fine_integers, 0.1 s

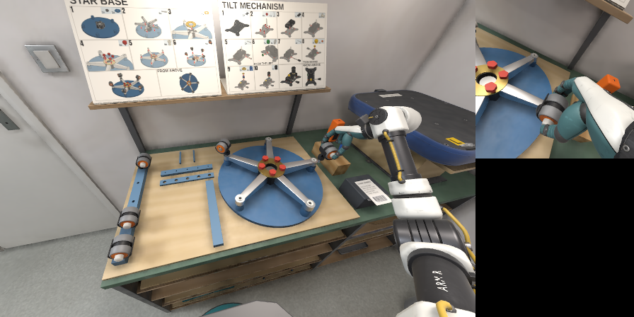R 555 -505 196, 1 26 -96, 100 -1 1, 58, tips 18 11 125, 23 83 125, 5 86 125, -10 43 56, -22 42 51. Base. Head -13 35. Camera 139 -25 608, 72 -18 -67, -22 -98 2
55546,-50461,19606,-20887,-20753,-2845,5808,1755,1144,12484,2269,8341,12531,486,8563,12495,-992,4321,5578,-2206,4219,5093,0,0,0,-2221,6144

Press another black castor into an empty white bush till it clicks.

56114,-50781,19415,-20893,-20762,-2851,4338,2276,7139,9684,1996,5101,11832,551,5132,11396,-1002,4338,5560,-2173,4226,5105,8,-8,-5,-2221,6144
